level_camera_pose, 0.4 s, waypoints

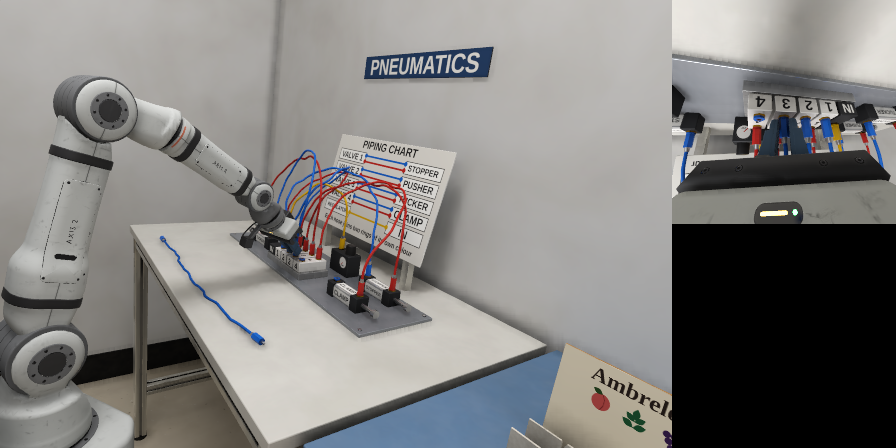R -73 346 1091, 42 72 55, -79 0 61, 13. Base. Camera 1240, 3 24 97, 99 -11 0
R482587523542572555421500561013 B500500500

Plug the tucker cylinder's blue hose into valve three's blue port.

R482586523541574554420500561000
